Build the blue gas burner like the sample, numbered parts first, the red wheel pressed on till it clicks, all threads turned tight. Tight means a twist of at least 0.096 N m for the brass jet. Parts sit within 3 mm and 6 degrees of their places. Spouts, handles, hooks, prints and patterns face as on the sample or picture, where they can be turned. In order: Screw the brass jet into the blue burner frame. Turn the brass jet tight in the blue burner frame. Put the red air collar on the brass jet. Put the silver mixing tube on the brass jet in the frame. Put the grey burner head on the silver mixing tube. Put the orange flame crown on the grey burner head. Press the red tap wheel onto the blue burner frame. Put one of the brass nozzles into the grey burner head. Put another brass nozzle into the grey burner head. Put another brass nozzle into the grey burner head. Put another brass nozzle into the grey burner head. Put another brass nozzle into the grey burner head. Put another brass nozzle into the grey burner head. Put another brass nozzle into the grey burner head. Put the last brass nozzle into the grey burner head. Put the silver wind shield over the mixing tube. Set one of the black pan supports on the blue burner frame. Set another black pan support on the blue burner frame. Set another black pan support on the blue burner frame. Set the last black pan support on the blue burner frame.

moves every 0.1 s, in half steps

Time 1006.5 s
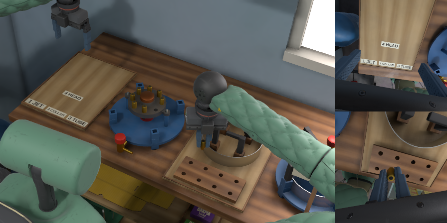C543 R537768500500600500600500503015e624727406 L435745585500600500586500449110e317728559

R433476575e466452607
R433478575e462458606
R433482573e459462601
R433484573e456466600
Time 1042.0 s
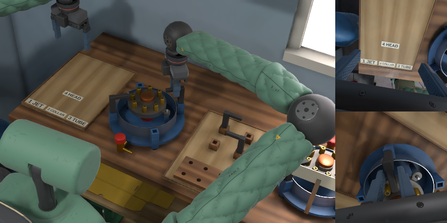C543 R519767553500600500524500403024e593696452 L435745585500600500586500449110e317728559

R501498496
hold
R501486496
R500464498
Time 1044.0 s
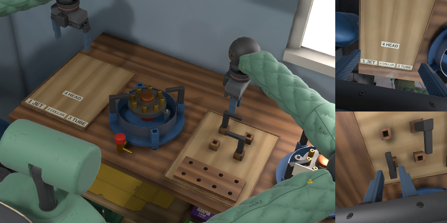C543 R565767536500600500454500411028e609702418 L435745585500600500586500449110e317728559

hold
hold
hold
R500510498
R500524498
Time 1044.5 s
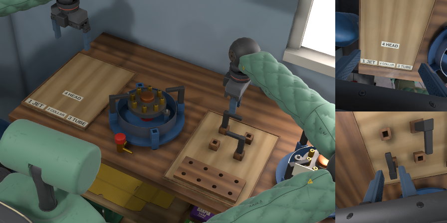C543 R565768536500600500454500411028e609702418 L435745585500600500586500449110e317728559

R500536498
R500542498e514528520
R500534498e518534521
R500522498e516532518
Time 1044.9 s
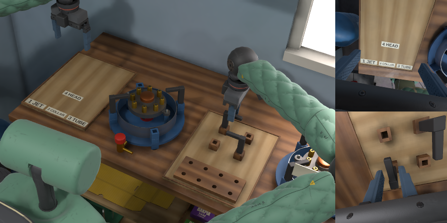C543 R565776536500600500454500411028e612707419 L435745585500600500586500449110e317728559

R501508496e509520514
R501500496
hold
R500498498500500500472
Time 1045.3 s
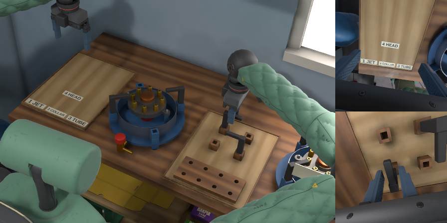C543 R565778536500600500454500411028e614709420 L435745585500600500586500449110e317728559

hold
hold
hold
R500496498
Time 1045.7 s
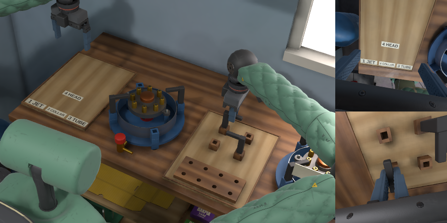C543 R565778536500600500454500411012e614709420 L435745585500600500586500449110e317728559

R500486498
R500474498
R499462498
R499450498
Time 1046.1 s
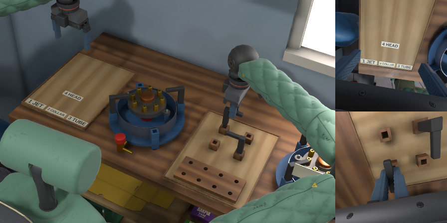C543 R565773536500600500454500411011e613708419 L435745585500600500586500449110e317728559

R496434499500506500500e485478505
R491420502500512500500e478468507
R475406509500518500500e469458517
R459402515500522500500e460450530
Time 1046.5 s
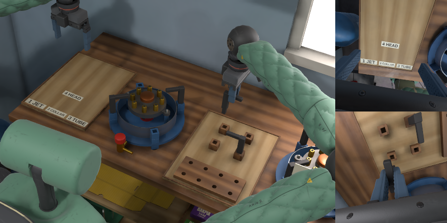C543 R562756538500600500446500416011e609702419 L435745585500600500586500449110e317728559

R439408525500526500500e449444543
R423424531500528500500e444444555
R411444538502528500500e440448562
R402460542502530500500e434450569
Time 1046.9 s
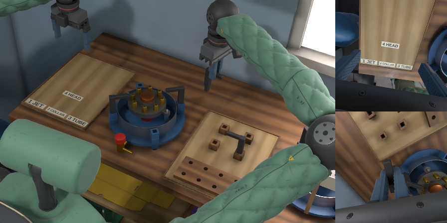C543 R545742546500600500430500429011e597689428 L435745585500600500586500449110e317728559

R400478542500530500500e432458570
R398488541500530500500e429462574
R398500541502530500500e431468574
R400508542502530500500e431472574
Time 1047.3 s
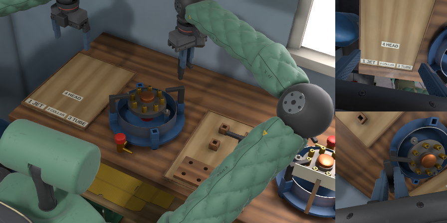C543 R523740555500600500415500447011e582680441 L435745585500600500586500449110e317728559

R400518542502528500500e429476576
R402526540502528500500e427484575
R404534539500526502500e429490576
R409542538500524502500e431496576
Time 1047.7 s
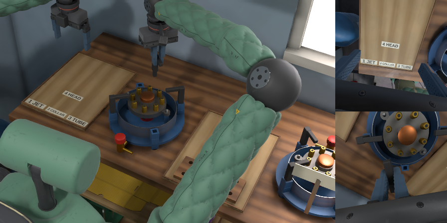C543 R502747565500600499407500464011e567675455 L434745585500600500586500449110e317728559

R425550531502522500500e441502566
R444554522502518500500e456508557
R469544509502510500500e476512542
R489528502502506500500e491512529
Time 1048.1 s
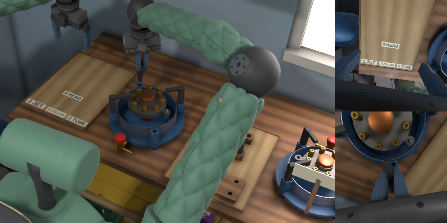C543 R491758570500600500403500475011e557674464 L435745585500600500586500449110e318728559

R499514498e495512519
Re496510516
hold
hold
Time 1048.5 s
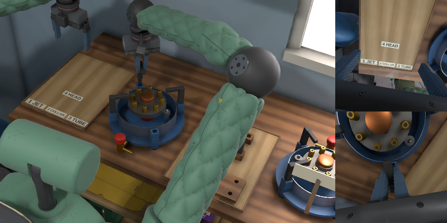C543 R491759570500600500403500476011e557675465 L435745585500600500586500449110e318728559

hold
R502500499
R503504497
R503508497
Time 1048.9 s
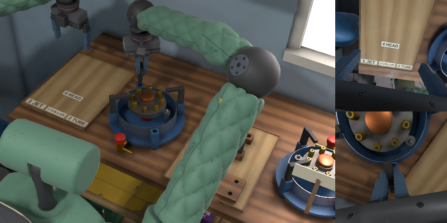C543 R491761570500600500403500476011e557675465 L435745585500600500586500449110e318728559

R500506498
R500506498
R501506496
R501506496
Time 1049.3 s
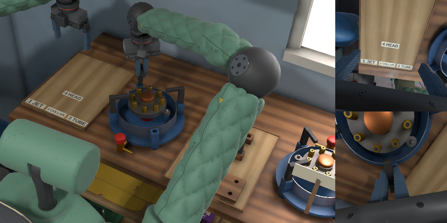C543 R492763570500600500403500476011e558676466 L435745585500600500586500449110e318728559

R500506498500500500500
R500508498
R500506498
R501506496
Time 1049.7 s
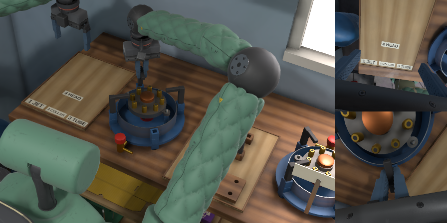C543 R492765570500600500403500476011e558676467 L435745585500600500586500449110e318728559

R501506496
R501506496
R500506498
hold
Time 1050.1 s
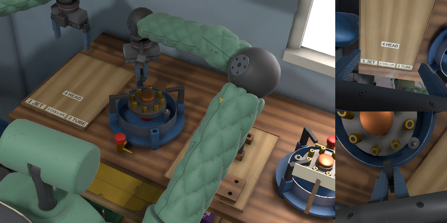C543 R492767570500600500403500476012e558677467 L435745585500600500586500449110e318728559

hold
hold
R500498498500500500513
hold
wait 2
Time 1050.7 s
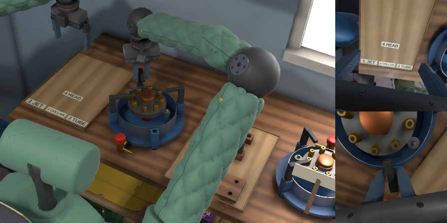C543 R491767570500600500403500476024e558677467 L435745585500600500586500449110e318728559

R501486496e492500508
R501464496
R509454490500498500504
R525460479500492500500
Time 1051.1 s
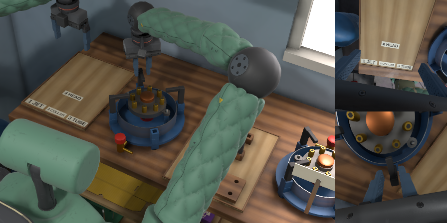C543 R493761569500600500403500475028e558675465 L434745585501600500586500449110e318728559

R548470464500486500500
R570478447500480500500e558510454
R581484437500478500500e569514444
R586488434500474500500e575522442
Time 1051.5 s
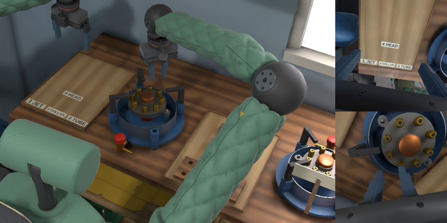C543 R507757558500600500408500461028e570676453 L435745585500600500586500449110e318728559

R588492434500472500500e577528442
R585496436500472500500e574532441
R586500434500470500500e574538439
R586502434498468500500e572542439
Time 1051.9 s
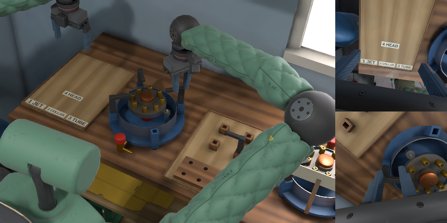C543 R525757544500600501419500442028e586682437 L435745585500600500586500449110e317728559

R586502434498470500500e568546438
R588504434500470500500e567548436
R583506435500470500500e563550435
R586508434500470500500e559554434
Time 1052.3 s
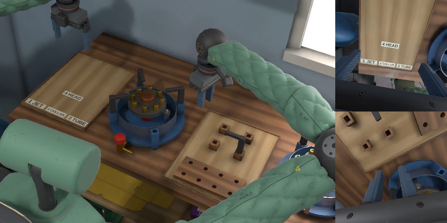C543 R543759531500600500434500425028e601691421 L435745585500600500586500449110e317728559

R586512434498472500500e555558433
R586516434498474500500e553560432
R575518442500478500500e545558441
R565524450500480500500e537552447
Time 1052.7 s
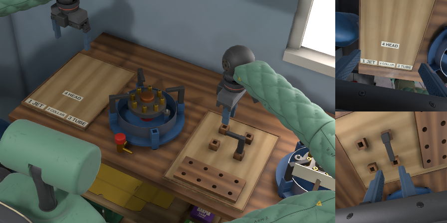C543 R560763518499600500449500414028e612704404 L435745585500600500586500449110e317728559

R548524464500486498500
R528522478500492498500
R509514490498496500500
R503506497
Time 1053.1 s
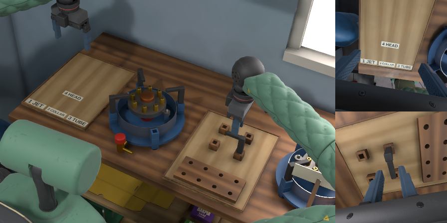C543 R565767514500600500454500411028e616710398 L435745585500600500586500449110e317728559

hold
hold
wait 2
R499510498
R500524498
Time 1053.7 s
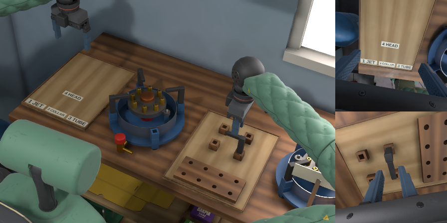C543 R565768514500600500454500411028e616711398 L435745585500600500586500449110e317728559

R500536498
R500540498e507512512
R500534498e506508510
R500524498
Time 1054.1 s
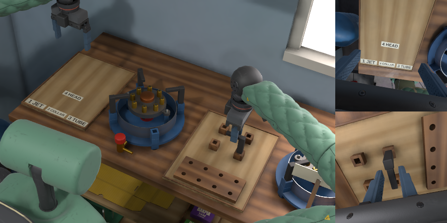C543 R566776514500600500454500411028e617713399 L435745585500600500586500449110e317728559

R499510498
hold
hold
R500496498502500500472
hold
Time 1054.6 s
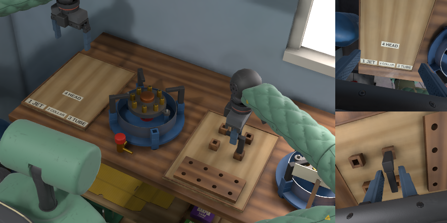C543 R565778514500600500454500411028e618714399 L435745585500600500586500449110e317728559

hold
hold
hold
hold
R499492498
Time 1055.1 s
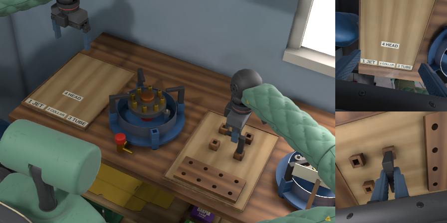C543 R566778514500600500454500411011e618714399 L435745585500600500586500449110e317728559

R499482498
R500468498
R500458498
R490448500500504500500e485474511
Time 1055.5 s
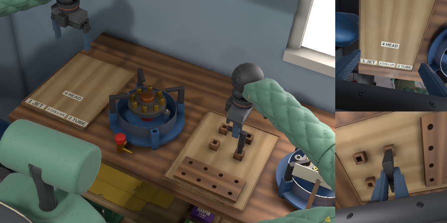C543 R565771514500600500454500411011e617713398 L435745585500600500586500449110e317728559

R473442502500512500500e477462517
R449440506500522498500e470450530
R425448513500530498500e463442545
R410456516500534500500e453434551
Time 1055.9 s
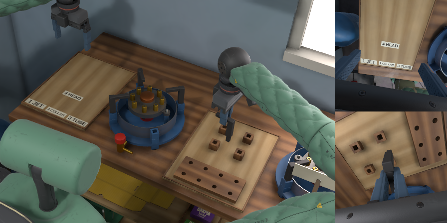C543 R553760516500600500439500421011e611703402 L435745585500600500586500449110e317728559

R406468515500536502500e451438552
R408474515500536500500e463458559
R410480514500536500500e472474565
R410484514500536502500e463466561
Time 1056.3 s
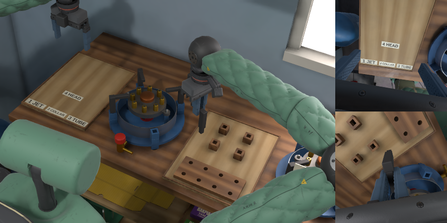C543 R533756520500600500420500440011e603692413 L435745585500600500586500449110e317728559

R410486514500536502500e448452553
R406488515502536500500e440446556
R402494514502536500500e435448557
R407502513500532500500e435452557
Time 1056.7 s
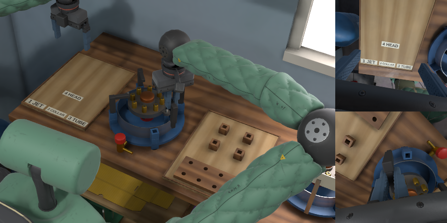C543 R513755524500600500407500464011e590681423 L434745585500600500586500449110e317728559

R419510512500528500500e440462554
R444516509500520500500e457476543
R473520502500510500500e479492530
R490516498500504500500e493500521
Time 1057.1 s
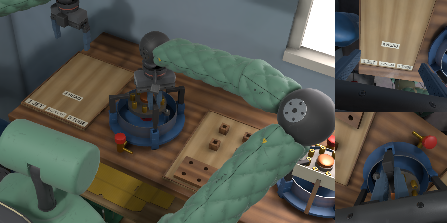C543 R503759526501600500403501475011e581675430 L435745585500600500586500449110e318728559

hold
hold
hold
R500498498
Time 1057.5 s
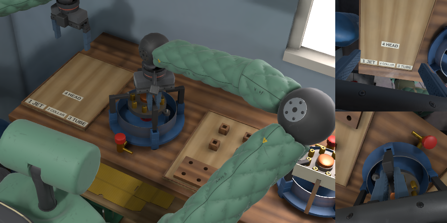C543 R502759526500600500403500476011e580674431 L435745585500600500586500449110e317728559

R502502499
R503504497
R501506496502500500500
R501506496
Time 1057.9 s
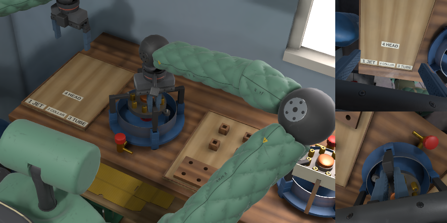C543 R502761526500600500403501476011e581675431 L435745585500600500586500449110e317728559

R501508496
R500506498
R500506498
R500506498
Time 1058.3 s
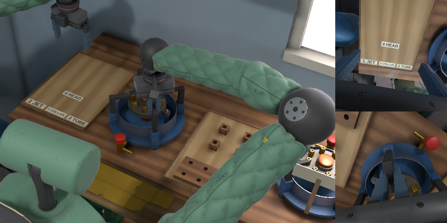C543 R502763526500600500403501476011e581675432 L435745585500600500586500449110e317728559

R501508496
R501508496
R501506496
R500506498
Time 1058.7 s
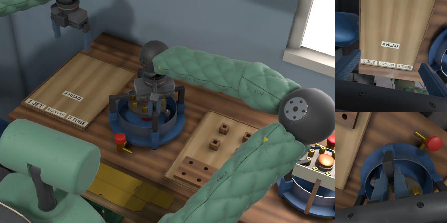C543 R502765526500600500403501476011e581676433 L435745585500600500586500449110e317728559

R500508498
R500508498
hold
hold
R501500496500500500513
